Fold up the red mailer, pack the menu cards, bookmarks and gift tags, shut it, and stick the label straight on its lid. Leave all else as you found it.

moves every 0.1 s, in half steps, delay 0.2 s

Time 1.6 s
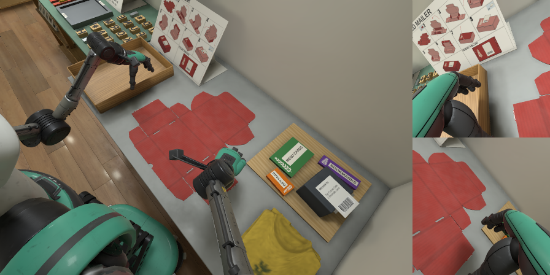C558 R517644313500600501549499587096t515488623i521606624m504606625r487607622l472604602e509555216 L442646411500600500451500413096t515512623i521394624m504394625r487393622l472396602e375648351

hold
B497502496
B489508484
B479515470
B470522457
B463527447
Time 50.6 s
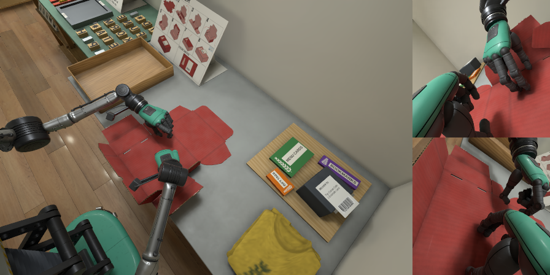C558 R470679326501600500464501593060t515508624i524584625m506584625r490541565l479539559e461644226 L468668359544584470430554547022t517479607i517428608m506456574r490460566l479461560e361649345

L500488504
L502502502
hold
hold
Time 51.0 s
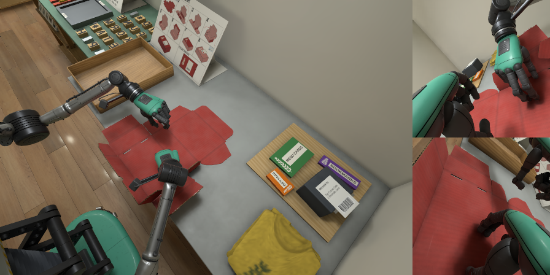C558 R470679326501600500464501593060t515508624i524584625m506584625r490541565l479539559e461644226 L466658361541587472428550548022t517479607i517428608m506456574r490460566l479461560e361646349

hold
L504504502
L506504504
L506504504
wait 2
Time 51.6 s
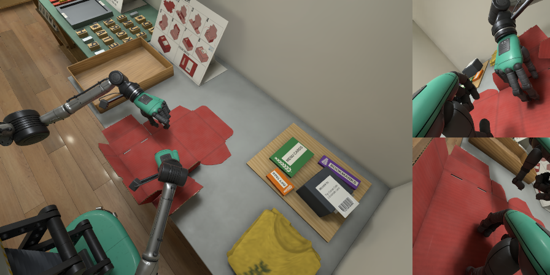C558 R470679326501600500464501593060t515508624i524584625m506584625r490541565l479539559e461644226 L467658361541587472428550548022t517479607i517428608m506456574r490460566l479461560e361646349

L484492499500484506500t500501500i500499500
L465484495503470510500t499507501i499493501
L455480491505464512500t498512509i498488509e422524506
L457480491503464512500t499513515i499485516
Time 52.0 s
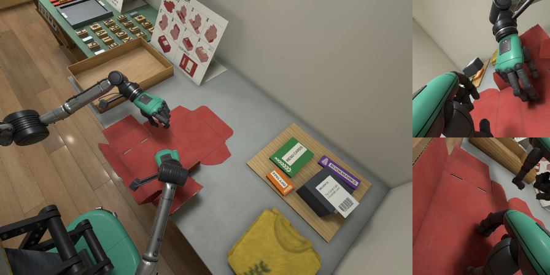C558 R470679326500600499464501593060t515508624i524584625m507584625r490541565l479539559e461644226 L464657361541588476423547542023t517480607i516427608m506456574r490460566l479461560e354649349

L459480491503464512500t500509513
L459480493503466512500
L457484493501466512500t500501502
L459488491501464512500t500501501
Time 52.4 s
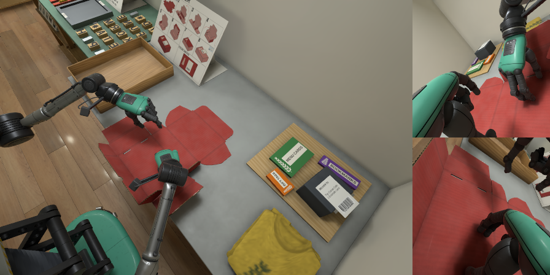C558 R470679326501600500464501593060t515508624i524584625m506584625r490541565l479539559e461645226 L454652359538592490410539521046t515494622i515410624m506456574r490460566l479461560e340651350

L459492489499464514500
L459496489499466514500t500501500
L459502489497466516500
L461508487495466516500
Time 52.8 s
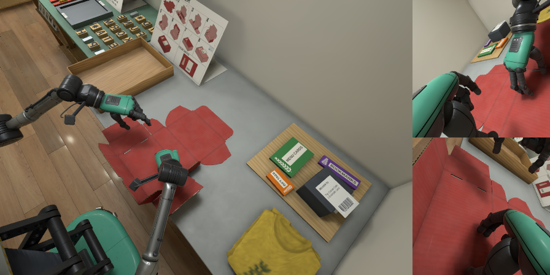C558 R470679326501600500464501593060t515508624i524584625m506584625r490541565l479539559e461645226 L445650357532595498405532499047t515495624i515410624m506456574r490460566l479461560e334652349

L461512485495466516500
L461516485495466516500
L459518485493468517500
L459518485493468517500
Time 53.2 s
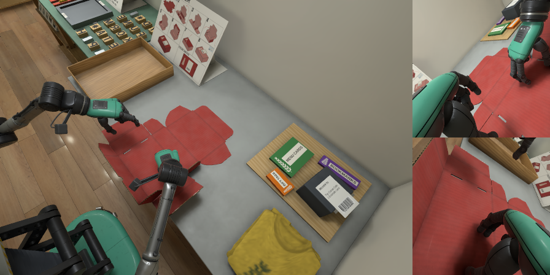C558 R470679326501600500464501593060t515508624i524584625m506584625r490541565l479539559e461645226 L434651354520598503407520471047t515496623i515410624m506456574r490460566l479461560e329654346

L461518485493466517500
L463522485493466517500
L465532487493468517500
L469542488493472517500
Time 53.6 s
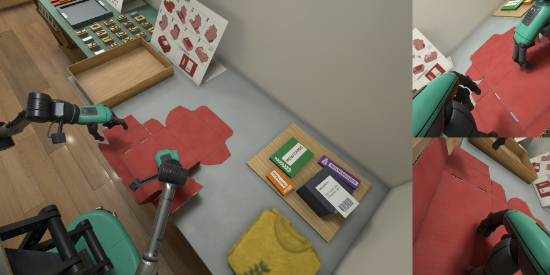C558 R470679326501600500464501593060t515508624i524584625m506584625r490541565l479539559e461645226 L425654351511599503414511450047t515496623i515410624m506456574r490460566l479461560e328656344

L483554493497484512500
L498560498498494506500
L507558508
L513546515
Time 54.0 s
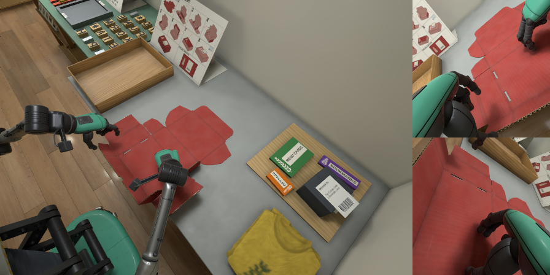C558 R470679326501600500464501593060t515508624i524584625m506584625r490541565l479539559e461645226 L418664348500600500425501433047t515496623i515410624m506456574r490460566l479461560e324658339

L524518528
L537490537
L550484530t497500500
L559490516t496500500
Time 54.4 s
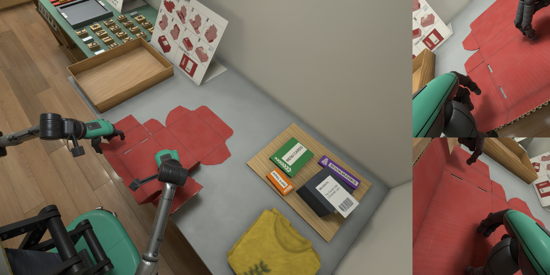C558 R470679326501600500464501593060t515508624i524584625m506584625r490541565l479539559e461645226 L420671351500600500426500433047t515496623i515410624m506456574r490460566l479461560e324658339

L560494495
L558498478t501498500
L549500462
L538502451t505499500
